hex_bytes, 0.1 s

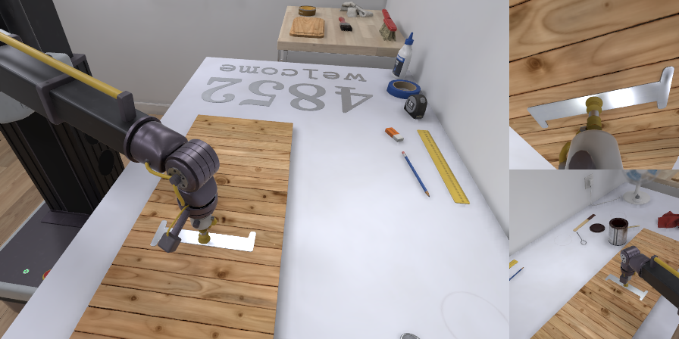R -95 504 370, 0 100 0, -99 0 15, 40. Camera 521, 1 65 76, 100 -1 0

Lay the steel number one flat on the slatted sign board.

8008007E5800800800000
